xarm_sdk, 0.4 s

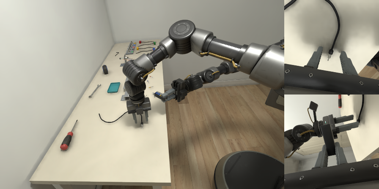R 491 364 125, 15 99 0, 0 0 -100, 19. L 542 488 30, 0 0 -100, -55 -83 0, 46. Camera 49 812 606, 66 -48 -58, -65 -75 -13
right.set_servo_cartesian([490.8, 364.2, 124.7, -89.9, 0.0, -8.9])
right.set_gripper_position(147)
left.set_servo_cartesian([541.8, 488.5, 30.5, 180.0, -0.1, -33.6])
left.set_gripper_position(359)

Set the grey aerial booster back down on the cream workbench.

right.set_servo_cartesian([490.5, 363.9, 125.1, -89.9, -0.1, -9.0])
right.set_gripper_position(0)
left.set_servo_cartesian([567.8, 445.9, 102.1, 180.1, -0.2, -21.6])
left.set_gripper_position(358)
